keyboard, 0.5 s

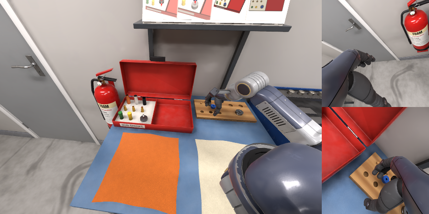R 256 408 439, 0 100 0, -16 0 99, 56, tips 15 11 124, 23 82 125, 6 82 125, -10 40 66, -21 39 59. L -480 174 209, 0 100 0, 41 0 -91, 96, tips 15 12 123, 21 -106 124, 4 -106 125, -13 -107 122, -28 -104 102. Base. Head -24 42. Camera 1352, 0 67 74, 100 0 0

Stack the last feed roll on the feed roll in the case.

R> d100 f10 w24 e5
